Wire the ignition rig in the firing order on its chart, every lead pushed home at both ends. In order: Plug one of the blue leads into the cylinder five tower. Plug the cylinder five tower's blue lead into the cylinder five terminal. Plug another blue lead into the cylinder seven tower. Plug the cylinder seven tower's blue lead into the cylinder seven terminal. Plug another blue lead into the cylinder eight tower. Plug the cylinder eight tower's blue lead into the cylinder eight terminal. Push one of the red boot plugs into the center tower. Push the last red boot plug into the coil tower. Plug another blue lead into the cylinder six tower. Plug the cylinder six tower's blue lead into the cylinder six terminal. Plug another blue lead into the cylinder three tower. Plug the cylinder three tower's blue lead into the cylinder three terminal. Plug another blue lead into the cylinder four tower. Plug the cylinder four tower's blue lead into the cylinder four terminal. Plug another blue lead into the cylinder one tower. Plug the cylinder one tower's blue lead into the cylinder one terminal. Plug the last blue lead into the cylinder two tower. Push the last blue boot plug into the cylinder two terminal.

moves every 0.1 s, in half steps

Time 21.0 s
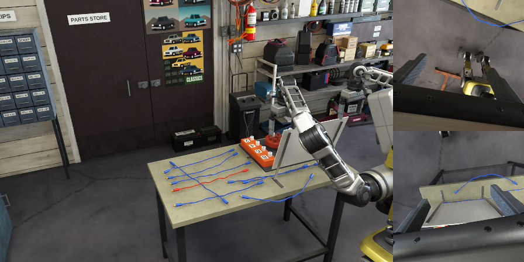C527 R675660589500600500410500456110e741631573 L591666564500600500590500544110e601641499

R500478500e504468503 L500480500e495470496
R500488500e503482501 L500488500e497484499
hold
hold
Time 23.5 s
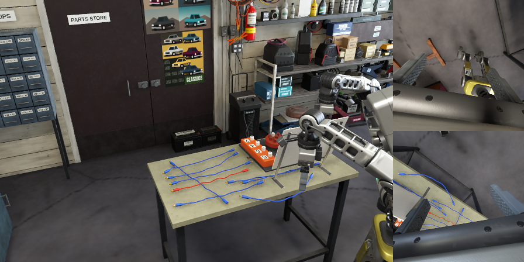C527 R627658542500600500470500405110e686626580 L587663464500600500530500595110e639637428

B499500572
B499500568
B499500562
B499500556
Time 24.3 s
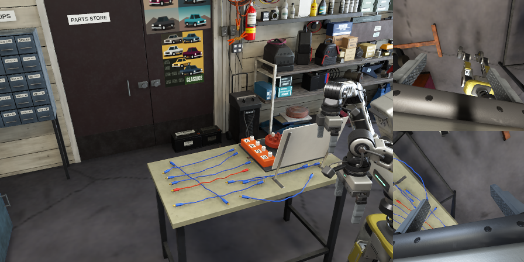C527 R620658516500600500501500400110e663626570 L607663430500600500499500600110e669637410

B500500516
R499500503 L499500503 B500500507
B502500502
B507500502
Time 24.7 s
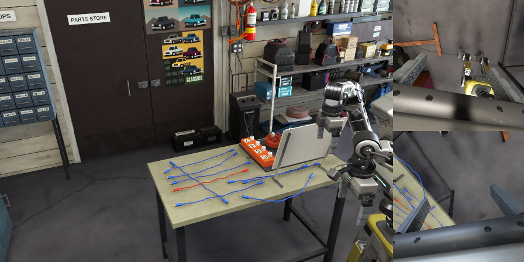C527 R620657514500600500503500400110e661626569 L608663428500600500497500600110e672637410

B514500503
B521500505
B528500507
B534500509
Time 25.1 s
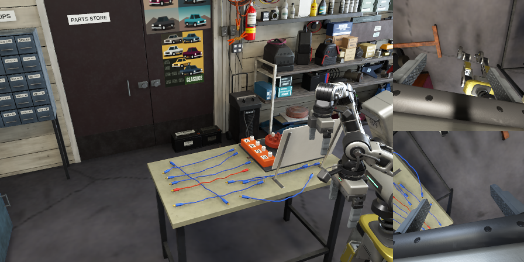C527 R610657512500600500505500400110e652626568 L599663426500600500495500600110e665637409

B539501511
B544501512
B549501513
B554500514
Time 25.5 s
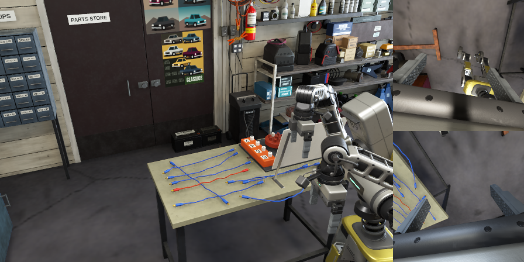C527 R590657508500600500509500400110e631626565 L583663421500600500491500600110e649637406

B558500515
B562501516
B565501517
B568501518
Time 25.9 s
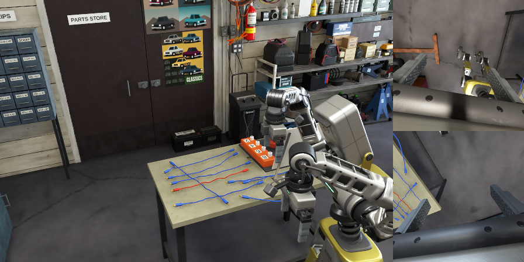C527 R562657500500600500514500401110e601626560 L560663413500600500486500599110e628637402

B570501518
B571502519
B572502519
B573501519
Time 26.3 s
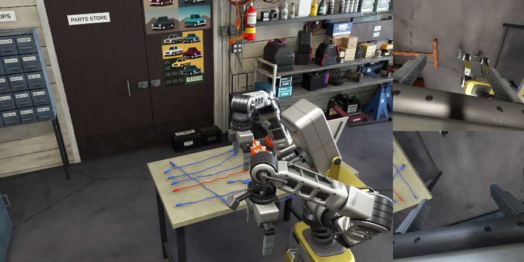C527 R532657490500600500519500402110e568626552 L534663403500600500481500598110e603637396

B574501519
B573501519
B571501519
B569501518
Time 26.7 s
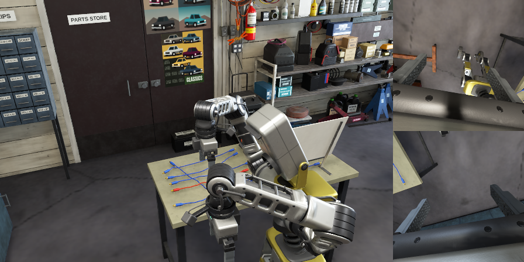C527 R501658479500600500525500403110e534626542 L509663392500600500475500597110e578637389

B567501518
B564501517
B561501516
B557501515
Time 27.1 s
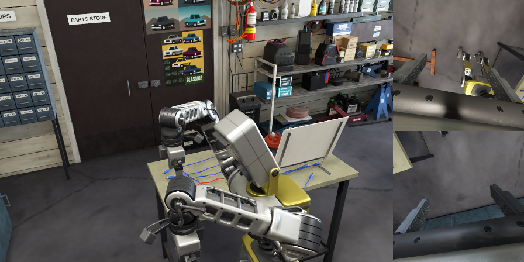C527 R476658467500600500530500405110e504627532 L487663380500600500470500595110e556637381

B552501514
B547501512
B542500511
B537500510
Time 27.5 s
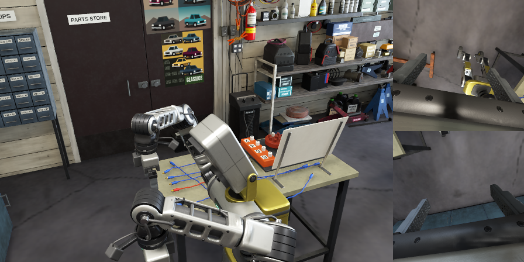C527 R457658457500600500533500406110e482627523 L472663371500600500467500594110e540637374

B531500508
B525500506
B519500505
R503498501 B513500503
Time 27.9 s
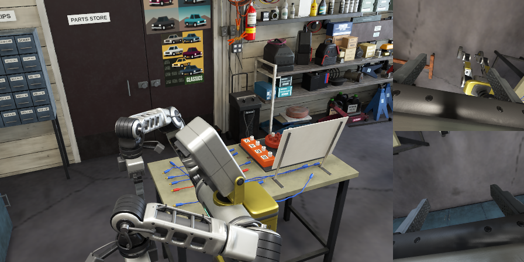C527 R448658452500600500535500406110e470627518 L464663367500600500465500594110e531637370

hold
B502500500
B503500498
B507500494
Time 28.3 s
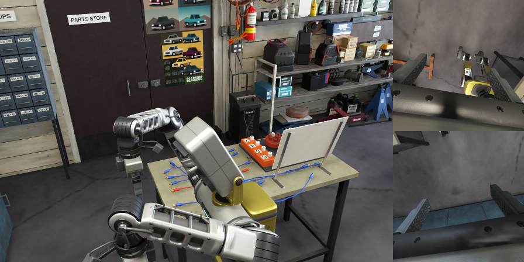C527 R447657452500600500535500406110e469626517 L463662367500600500465500594110e529637369

B511500491
B515500488
B519500485
B522500483
